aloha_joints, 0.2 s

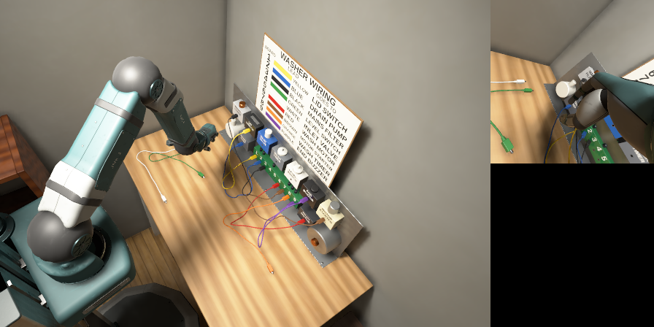R joints -20 53 112 -36 -6, 605 208 172, 25 2 -97, 88 40 24, 15, tips 15 25 124, 15 67 126, 6 44 74. Torso joints 860. Base. Camera 110 -425 1134, 44 40 -80, 73 -68 7
[-0.344, 0.919, 1.953, -0.624, -0.104, 0.16, 0.015, 0.025, 0.124, 0.015, 0.067, 0.126, 0.006, 0.044, 0.074, 0.860, 0.000, 0.000, 0.000]

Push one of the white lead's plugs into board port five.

[-0.423, 0.961, 1.877, -0.622, -0.337, 0.16, 0.015, 0.026, 0.125, 0.014, 0.068, 0.125, 0.006, 0.044, 0.074, 0.860, 0.000, 0.000, 0.000]
